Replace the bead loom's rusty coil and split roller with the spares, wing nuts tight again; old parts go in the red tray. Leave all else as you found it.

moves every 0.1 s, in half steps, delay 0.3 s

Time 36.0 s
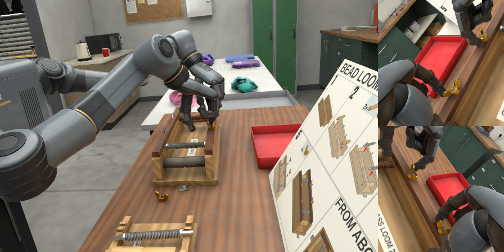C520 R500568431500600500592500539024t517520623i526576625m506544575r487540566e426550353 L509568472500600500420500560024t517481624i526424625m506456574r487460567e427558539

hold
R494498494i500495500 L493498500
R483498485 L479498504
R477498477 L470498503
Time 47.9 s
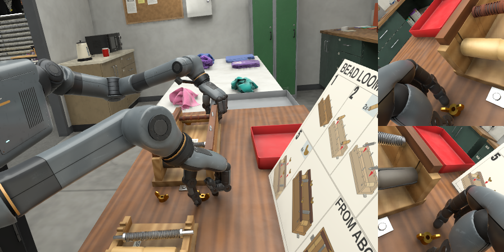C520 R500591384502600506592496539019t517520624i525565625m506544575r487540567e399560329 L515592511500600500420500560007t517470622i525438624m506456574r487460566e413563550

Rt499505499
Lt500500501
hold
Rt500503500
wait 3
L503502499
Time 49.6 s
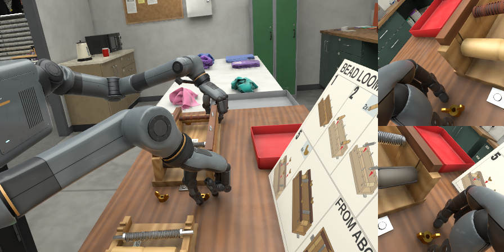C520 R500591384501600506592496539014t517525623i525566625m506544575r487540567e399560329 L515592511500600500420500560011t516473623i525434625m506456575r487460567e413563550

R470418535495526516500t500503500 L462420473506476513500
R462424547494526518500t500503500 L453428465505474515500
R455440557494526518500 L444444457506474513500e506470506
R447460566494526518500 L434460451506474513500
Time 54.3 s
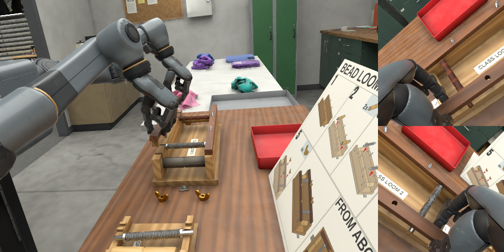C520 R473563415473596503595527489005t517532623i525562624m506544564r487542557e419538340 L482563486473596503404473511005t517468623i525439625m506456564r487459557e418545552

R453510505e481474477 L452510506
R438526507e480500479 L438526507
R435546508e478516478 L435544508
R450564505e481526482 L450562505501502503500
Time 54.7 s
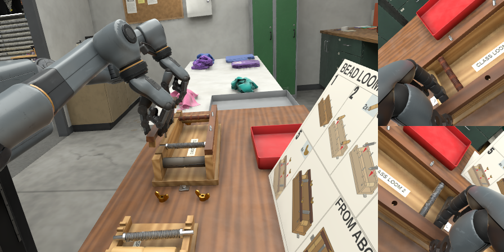C520 R468564416473596503596527489005t517532623i525562624m506545564r487542557e417535338 L477564487473596503404473511005t517469623i525439625m506455563r486458556e414545555

R470572503 L470572503
R485566502 L485566502
R490556501 L490556501
R493542500 L493540500
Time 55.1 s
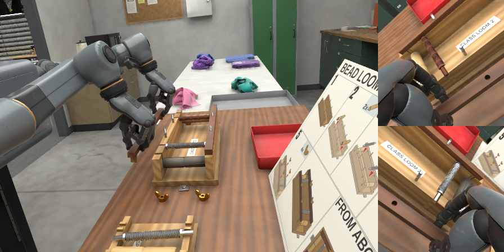C520 R457575417473596503596527489005t517532623i525562624m506545564r487542557e414538334 L466575488473596504405473512005t517469623i525439625m506455563r486458556e405546560

R497528501t501508498i499490497m500500499r500501500 L496526500t501491498i499510497
R500514500t501503499i500497499m500500499r500501500 L500514500t500497499i500503499
Rt500499500i500501500m500500501r500499500 Lt500501500i500499500
Rt500499500i500502500m500500501r500499500 Lt500501500i500498500
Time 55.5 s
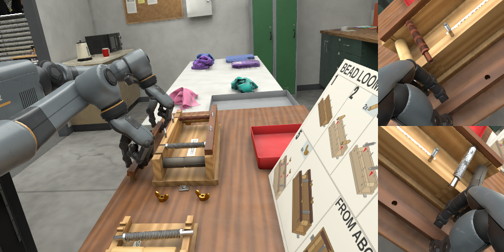C520 R455586417472596503595528489005t517532623i525562624m506545564r487542557e412544333 L464586488472596504405472512005t517469623i525439625m506455563r486458556e401550562

Rt500499500i500502500 Lt500501500i500498500
Rt500498500i500502500 Lt500502500i500498500
Rt500497500i500503500 Lt500504500i500496500m500500502r500501502
Rt500496500m500500501r500500501 Lt500504500m500501505r500501505
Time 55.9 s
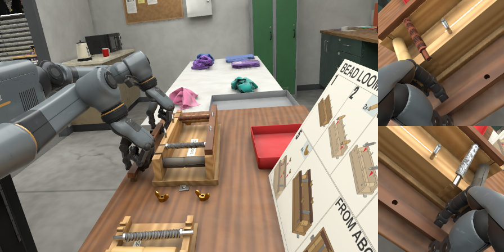C520 R455587417473596503595528489008t517530623i525564625m506545564r487542557e412545333 L464587488472596504405472512008t517471624i525437625m506455563r486458556e400550562

Ri500502500m500499505r500499505 Li500497500m500502507r500501505
Rm500499505 Lm500501507r500501506
Rt500499500i500501500m500500506r500499505 Lm500500506r500501505
Rm500500505r500499504 Lr500501504
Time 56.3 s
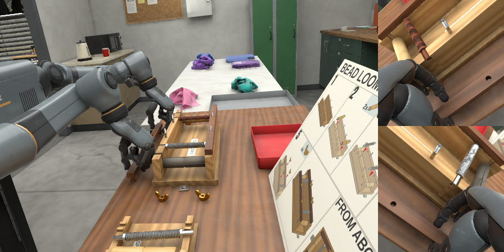C520 R455587417473596503595528489013t517526623i525567624m506544566r487541559e412545333 L464587488472596504405472512014t517475624i525433625m506456568r487459561e400550562

Rm500500504r500500504
Rm500500503r500500503 Lm500500501r500500501
hold
R500496500t500497500i500503500 L500494500t500502500i500498500
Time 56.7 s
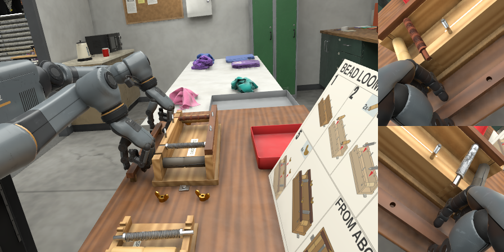C520 R455587417473596503595528489014t517525623i525568625m506543573r487540565e412545333 L464587488472596504405472512014t517475623i525432625m506456574r487460566e400550562

R500472500 L500472500
R501444498 L501446498
R510424499 L510428499
R523418497 L524420498499500497500
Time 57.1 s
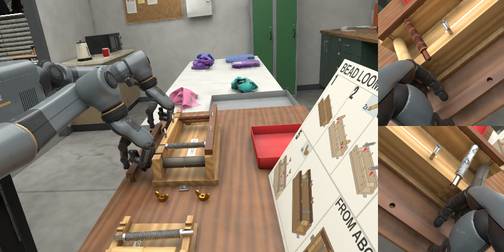C520 R455585417472596503595528489017t517523623i526570625m506544575r487540566e412544333 L464584488472596504405472512016t516477623i526431625m506456575r487460566e401549562

R545426494500500493500 L547428495498500492500
R567442493498500487500 L568446491498500487500
R582466491498500485500e516482516 L583468489499500486500
R591486489499500483500e512492514 L591486489499500483500
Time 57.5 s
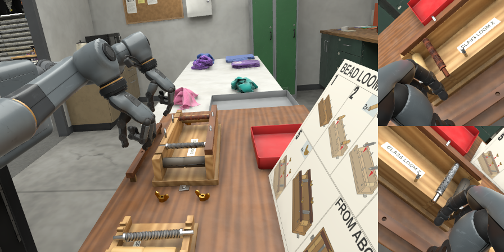C520 R460568417475597503596525489019t516522623i526571625m506544575r487540566e415537335 L470568487475597503404475512017t516477624i526430625m506456575r487460566e408546559

R593496488499500483500e516496516 L592496487497500482500
R592502487499500483500 L592500487499500483500
R589502488499500483500 L589502488498500485500
R583502489498500485500 L583502489498500485500
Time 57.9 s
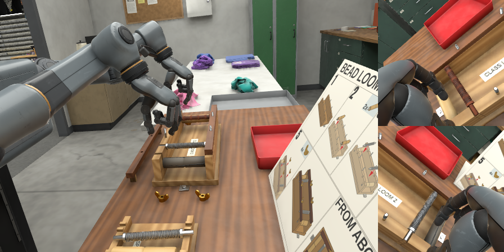C520 R480563414486599501598514488019t516522623i526571625m506544575r487540566e418534339 L490563485487599502402487512017t516477624i526430625m506456575r487460566e418547552

R571502491498500487500 L571502491499500486500
R555500493500500488500 L555502493498500487500
R531502495 L530502497
hold
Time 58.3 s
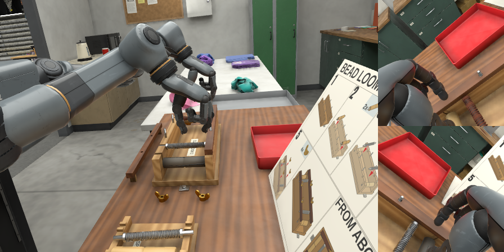C520 R499563412496600500599504488019t516522623i526571625m506544575r487540566e422535344 L508563483496600501401496513017t516477624i526430625m506456575r487460566e426549545

hold
hold
R497522501499500497500t500503500i500499500 L500522500t501498500i500502500
R499544502 L501542503499498497500t501496499i500503499
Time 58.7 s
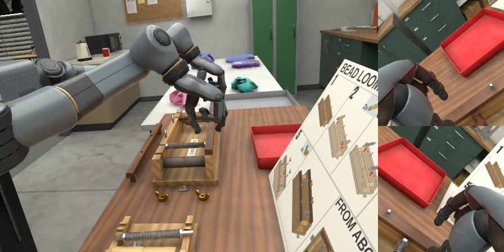C520 R503563411499600500599501488019t516522623i526571625m506544575r487540566e423535345 L512564482499600500401499513017t516477624i526430625m506456575r487460566e427549544

R500546500t501506499i500495499m500500499r500500499 L501546503t500498500i500502500
R500536500t500499500i500500501m500500501r500500501e494512494 L500536500t500497500i500502500
R498520499t501503500i500497500m500500499r500500499e496502495 L498518499t500493499i499506499m500500497r500500498
Rt500499501i500500501m500500501r500500501 L498504499t500501500i500499500m500499500r500500501
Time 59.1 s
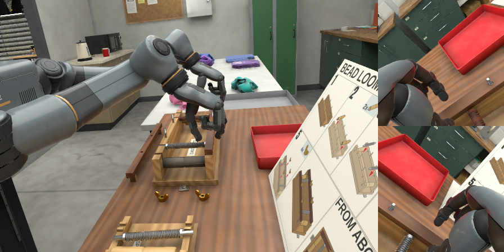C520 R503569412500600500599500488016t517525623i526570624m506544575r487540566e422538344 L512570483501600500401501512014t517475623i525432624m506456575r487460566e425551544

R500500500t500502500i500496499m500500499r500500499 Li500498501m500500501r500500501
Ri500498500m500500501r500500501 Lt500501501i500500501
Rt500504500i500495500 Lt500497500i500504500
Lt500495500i500506500
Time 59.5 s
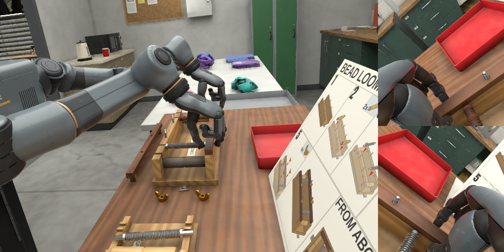C520 R503573412500600500599500488013t517526623i525567625m506544575r487540566e422539343 L512573483501600500401501512011t517472623i525434624m506456574r487460566e424553545

Rt500503500i500495500 Lt500495500i500505500
Rt500504500i500495500 Li500505500
Rt499500500i500498500 Lt500499500i500503499
Rt500505499i499494498m500500498r500500499 Lt500495498i499508497m500500498r500500498
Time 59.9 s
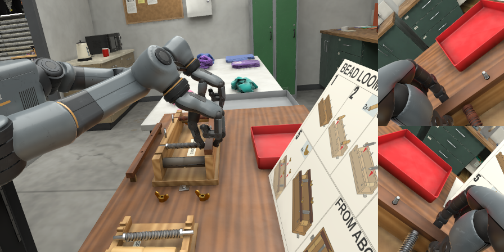C520 R503573412500600500599500488007t517530623i525562625m506544575r487540567e422539344 L512573483501600500401501512006t517470623i525437625m506456575r487460567e424553545

Rt501510497i499490496m500500497r500500497 Lt501490497i499512496m500500497r500500497
R498498499t501513496i499488495m500500497 L500498500t501488496i499513495m500500497r500500497
R497490501m500500497r500500497 L499490502i499513495m500500497r500500497
R497480501t501512496i499487495m500500497r500500497 L499480502t501488497m500500497r500500497
R500472500t501512497m500500497r500500497 L499470502m500500497r500500497
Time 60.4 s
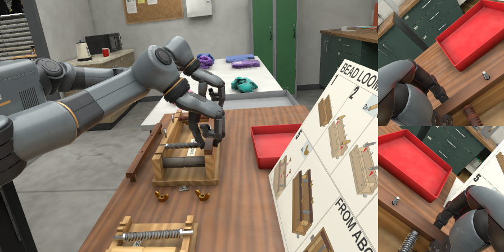C520 R503573412500600500599500488005t517531623i525561625m506544573r487540565e422539344 L512573483501600500401501512004t517469623i525439625m506456572r487460564e424553545

R500464500m500500497r500500497 L498464499m500500497r500500497
R498464499 L498464499
R498468499m500500497r500500497 L500470500m500500497r500499497
R500480500 L500480500
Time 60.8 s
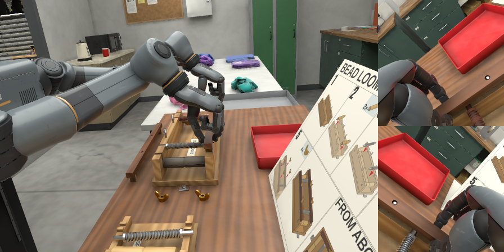C520 R503567412500600500599500488005t517532623i525561625m506544569r487540561e422537344 L512567483501600500401501512004t517469623i525439625m506456568r487460560e425551544

Rm500500497r500501498 Lm500500497
Li499513496m500499498r500499499
hold
R504500498m500501499r500501499 L504500500
